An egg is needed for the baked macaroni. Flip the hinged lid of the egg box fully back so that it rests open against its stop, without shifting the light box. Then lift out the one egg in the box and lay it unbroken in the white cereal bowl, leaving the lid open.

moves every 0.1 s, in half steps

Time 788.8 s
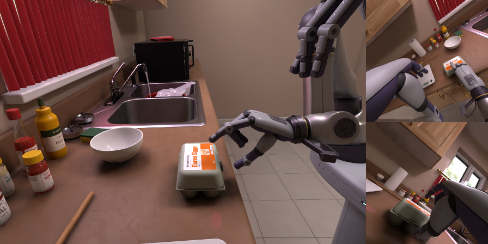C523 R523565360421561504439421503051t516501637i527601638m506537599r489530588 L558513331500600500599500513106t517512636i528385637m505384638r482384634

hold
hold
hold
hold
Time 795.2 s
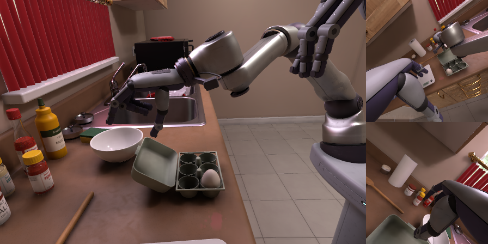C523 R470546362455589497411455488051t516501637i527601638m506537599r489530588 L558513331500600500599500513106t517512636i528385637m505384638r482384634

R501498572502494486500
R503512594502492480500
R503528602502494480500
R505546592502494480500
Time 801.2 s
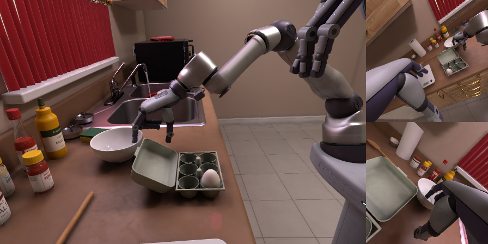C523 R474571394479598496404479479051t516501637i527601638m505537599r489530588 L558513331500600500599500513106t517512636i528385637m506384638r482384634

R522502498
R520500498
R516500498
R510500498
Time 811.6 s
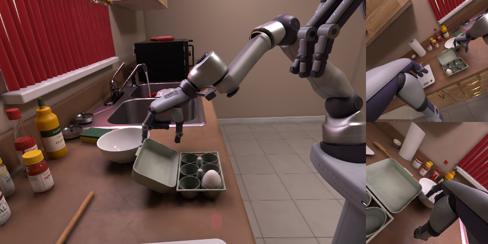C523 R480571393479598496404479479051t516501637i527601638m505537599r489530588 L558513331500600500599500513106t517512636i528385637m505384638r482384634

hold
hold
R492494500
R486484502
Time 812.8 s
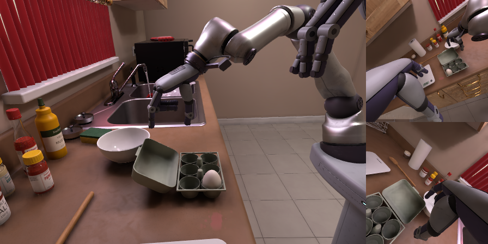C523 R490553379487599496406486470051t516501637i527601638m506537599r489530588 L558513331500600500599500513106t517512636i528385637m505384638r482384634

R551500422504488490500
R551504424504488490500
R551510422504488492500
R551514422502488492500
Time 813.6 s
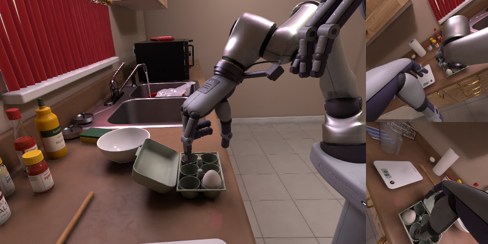C523 R510558350499600500411499455051t516501637i527601638m505537599r489530588 L558513331500600500599500513106t517512636i528385637m505384638r482384634

R508506486
hold
R500500500
hold
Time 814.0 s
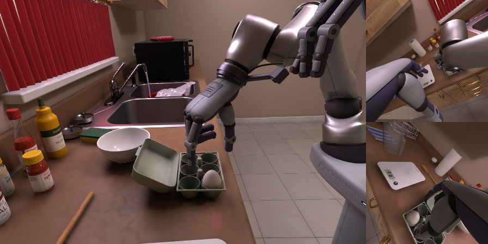C523 R511558348500600500411500454051t516501637i527601638m506537599r489530588 L558513331500600500599500513106t517512636i528385637m506384638r482384634

hold
hold
hold
hold
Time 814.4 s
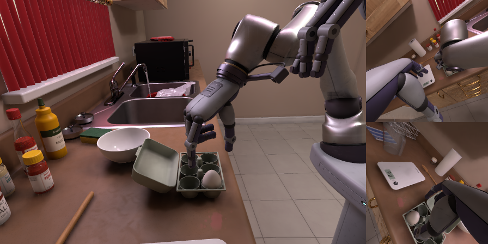C523 R511558348500600500411500454051t516501637i527601638m506537599r489530588 L558513331500600500599500513106t517512636i528385637m506384638r482384634

hold
hold
hold
hold
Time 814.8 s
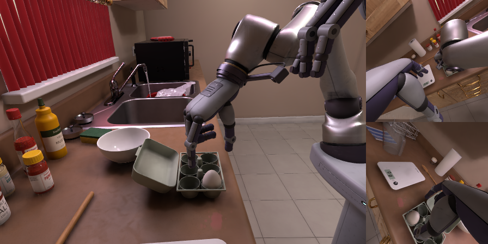C523 R511558348500600500411500454051t516501637i527601638m506537599r489530588 L558513331500600500599500513106t517512636i528385637m506384638r482384634

hold
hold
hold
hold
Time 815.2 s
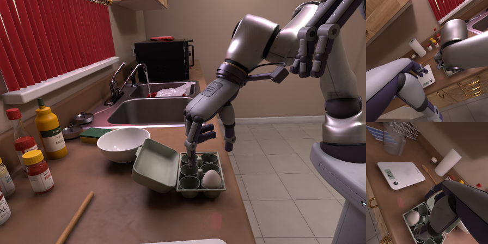C523 R511558348500600500411500454051t516501637i527601638m505537599r489530588 L558513331500600500599500513106t517512636i528385637m505384638r482384634

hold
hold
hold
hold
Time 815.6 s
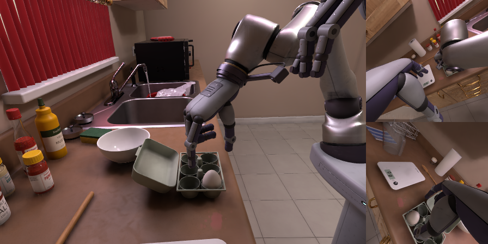C523 R511558348500600500411500454051t516501637i527601638m506537599r489530588 L558513331500600500599500513106t517512636i528385637m506384638r482384634

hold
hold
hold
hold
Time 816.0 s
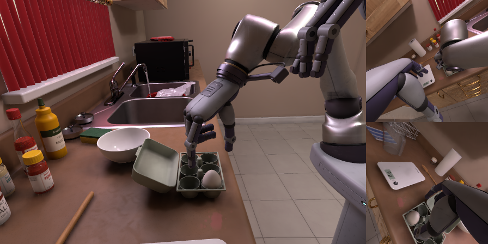C523 R511558348500600500411500454051t516501637i527601638m506537599r489530588 L558513331500600500599500513106t517512636i528385637m505384638r482384634

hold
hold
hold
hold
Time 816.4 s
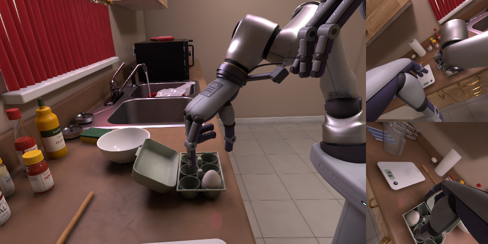C523 R511558348500600500411500454051t516501637i527601638m505537599r489530588 L558513331500600500599500513106t517512636i528385637m505384638r482384634

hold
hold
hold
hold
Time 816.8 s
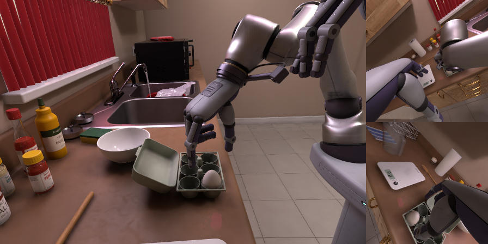C523 R511558348500600500411500454051t516501637i527601638m506537599r489530588 L558513331500600500599500513106t517512636i528385637m506384638r482384634

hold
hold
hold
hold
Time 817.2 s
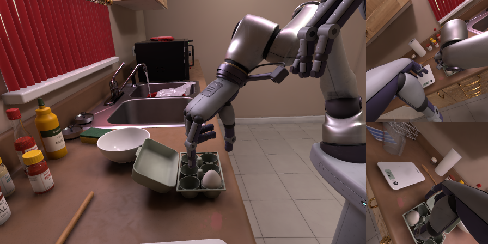C523 R511558348500600500411500454051t516501637i527601638m506537599r489530588 L558513331500600500599500513106t517512636i528385637m505384638r482384634

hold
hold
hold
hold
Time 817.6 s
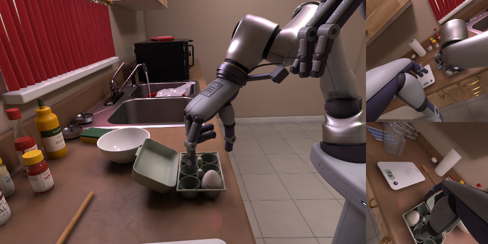C523 R511558348500600500411500454051t516501637i527601638m505537599r489530588 L558513331500600500599500513106t517512636i528385637m505384638r482384634

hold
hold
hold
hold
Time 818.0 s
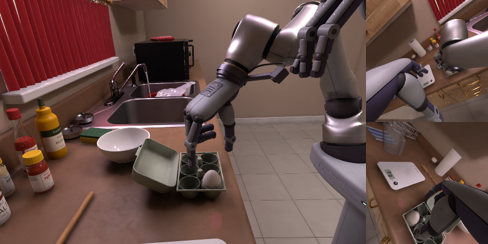C523 R511558348500600500411500454051t516501637i527601638m505537599r489530588 L558513331500600500599500513106t517512636i528385637m506384638r482384634

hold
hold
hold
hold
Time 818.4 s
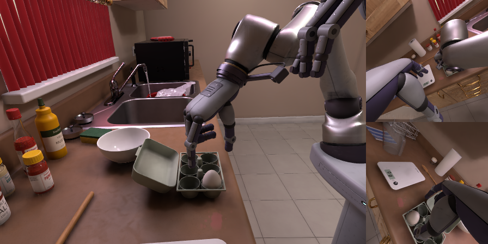C523 R511558348500600500411500454051t516501637i527601638m506537599r489530588 L558513331500600500599500513106t517512636i528385637m505384638r482384634

R500504500t501502500i500497500
R500508500t501503500i500496500
R500516500t500503500i499496500
R502526500t500503500i500496500
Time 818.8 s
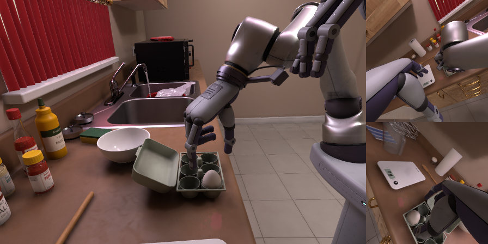C523 R511560348500600500411500454047t517504637i527597638m505537599r489530588 L558513331500600500599500513106t517512636i528385637m506384638r482384634

R502538500t500503500i500495500
R500544500t500503500
R500546500t500503500i500496500
R500538500t500503500i500495500
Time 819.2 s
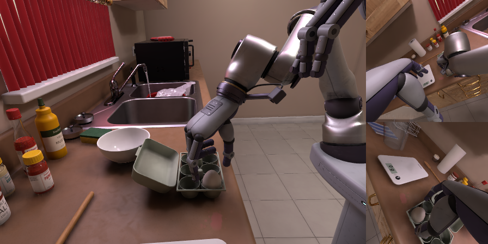C523 R511569348500600500411500454041t517507637i526592638m506537599r489530588 L558513331500600500599500513106t517512636i528385637m506384638r482384634

R500528500t500503500i500495500
R500518500t500503500i500495500
Rt500503500i500495500
R500502500t500503500i500495500
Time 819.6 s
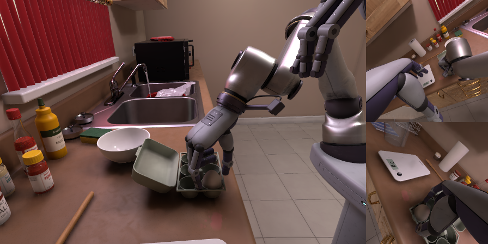C523 R511573348500600500411500454035t517510637i526586638m505537599r489530588 L558513331500600500599500513106t517512636i528385637m506384638r482384634

Rt500503500i500495500
Rt500504500i500495500
Rt500504500i500495500
Rt500504500i499494500
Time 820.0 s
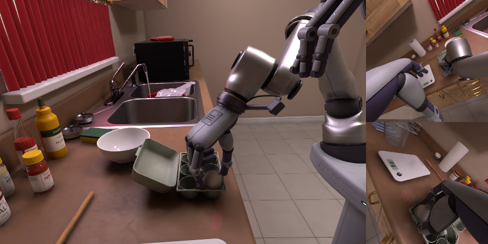C523 R511573348500600500411500454028t517514637i525581638m505537599r489530588 L558513331500600500599500513106t517512636i528385637m505384638r482384634

Rt500504500i499494500
Rt500505500i499494500
Rt500505500i499494500
Rt500505500i500499500
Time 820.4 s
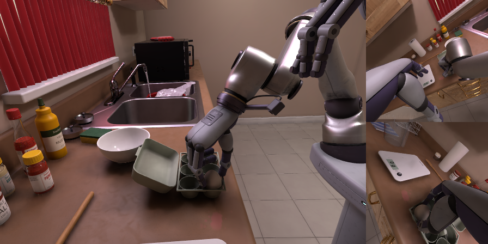C523 R511573348500600500411500454021t516518637i525575639m506537599r489530588 L558513331500600500599500513106t517512636i528385637m505384638r482384634

Rt500506500
Rt500506500
Rt500506500
Rt500507500
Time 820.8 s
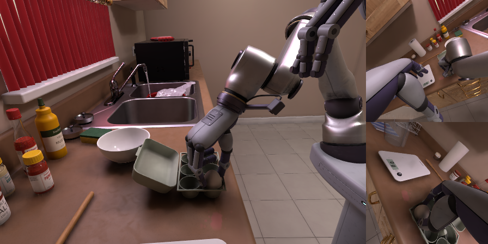C523 R511573348500600500411500454016t516523637i525575639m506537599r489530588 L558513331500600500599500513106t517512636i528385637m505384638r482384634

Rt500504499i499495499
Rt500507498i499491498m500499497r500499497
Rt501510497i499487496m500498495r500498495
Rt501511498m500498495
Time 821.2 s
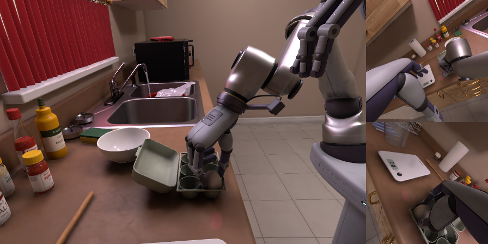C523 R511573348500600500411500454013t516525637i524573638m505536596r489530586 L558513331500600500599500513106t517512636i528385637m505384638r482384634

Rt501511498i499488497m500498495r500499495
Rm500498495r500499495
Rm500498495r500499495
Rm500498495r500499495
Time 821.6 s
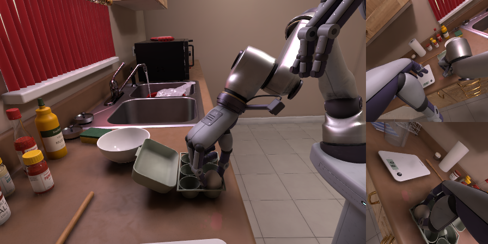C523 R511573348500600500411500454012t516525637i524573638m506533590r489528579 L558513331500600500599500513106t517512636i528385637m506384638r482384634

Rm500499495r500499495
Rm500499495r500499495
Rm500499495r500500495
Rm500499495
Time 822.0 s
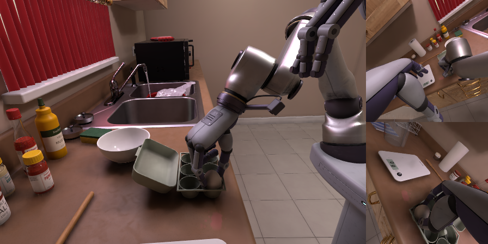C523 R511573348500600500411500454011t516525637i524573638m506532584r489527574 L558513331500600500599500513106t517512636i528385637m505384638r482384634

hold
Rm500501497r500501498
hold
hold
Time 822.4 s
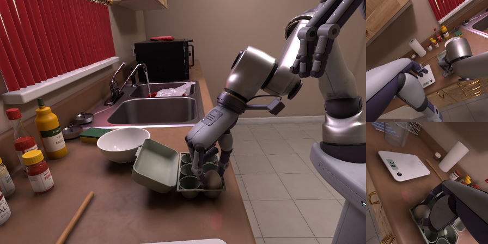C523 R511573348500600500411500454011t516525637i524573638m505531579r489528571 L558513331500600500599500513106t517512636i528385637m505384638r482384634

hold
hold
hold
hold
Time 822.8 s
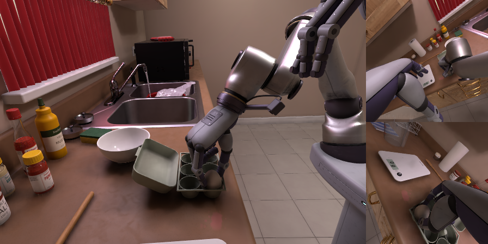C523 R511573348500600500411500454011t516525637i524573638m505532579r489528570 L558513331500600500599500513106t517512636i528385637m506384638r482384634

hold
hold
hold
hold
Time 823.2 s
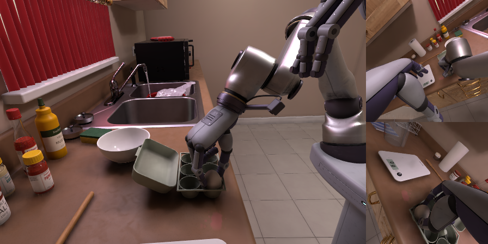C523 R511573348500600500411500454011t516525637i524573638m505532579r489528570 L558513331500600500599500513106t517512636i528385637m505384638r482384634

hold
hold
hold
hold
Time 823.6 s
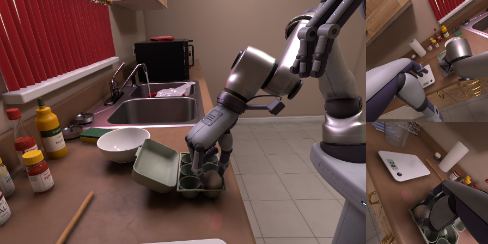C523 R511573348500600500411500454011t516525637i524573638m505532579r489528570 L558513331500600500599500513106t517512636i528385637m506384638r482384634

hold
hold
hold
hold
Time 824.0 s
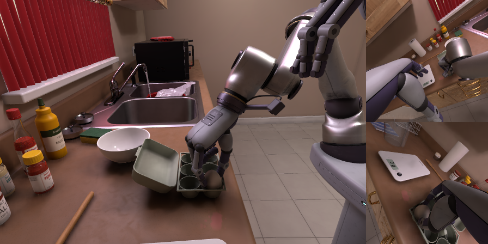C523 R511573348500600500411500454011t516525637i524573638m505532579r489528570 L558513331500600500599500513106t517512636i528385637m505384638r482384634

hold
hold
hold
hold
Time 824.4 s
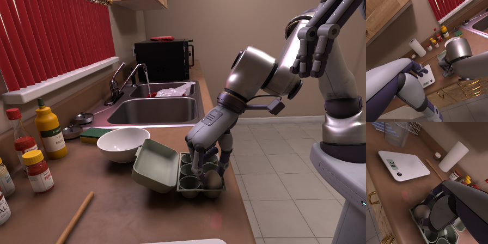C523 R511573348500600500411500454011t516525637i524573638m505532579r489528570 L558513331500600500599500513106t517512636i528385637m505384638r482384634

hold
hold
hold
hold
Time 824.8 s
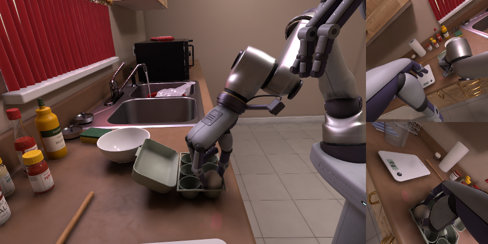C523 R511573348500600500411500454011t516525637i524573638m506532579r489528570 L558513331500600500599500513106t517512636i528385637m506384638r482384634

Rt502512498
hold
hold
hold
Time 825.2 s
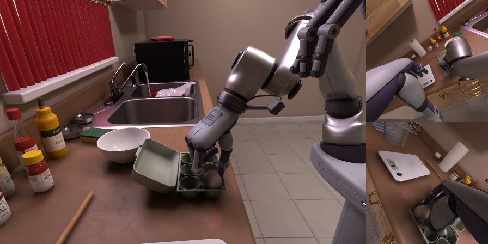C523 R511573348500600500411500454011t516525637i524573638m505532579r489528570 L558513331500600500599500513106t517512636i528385637m505384638r482384634

hold
hold
hold
hold
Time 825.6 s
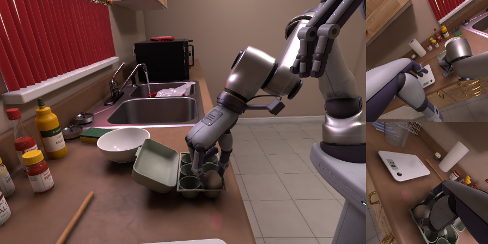C523 R511573348500600500411500454011t516525637i524573638m505532579r489528570 L558513331500600500599500513106t517512636i528385637m505384638r482384634

hold
hold
hold
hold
